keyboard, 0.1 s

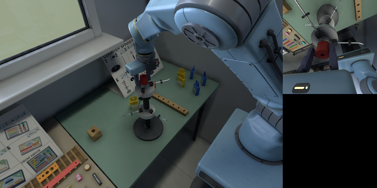R -9 405 519, 0 100 0, 84 0 55, 41. Base. Camera 738, -6 69 72, 100 8 0

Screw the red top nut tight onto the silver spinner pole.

> d1 r1 w3 q7
